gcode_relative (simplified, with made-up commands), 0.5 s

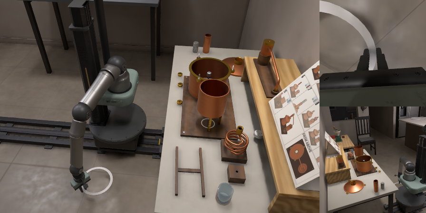R -134 -484 68, 0 0 -100, -64 -77 0, 16. Base. Camera 431 -1342 1596, -7 74 -67, 99 10 1

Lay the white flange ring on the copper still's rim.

G91 G1 X0.0 Y-0.1 Z43.1 A0.0 B0.0 C0.0 S0.0
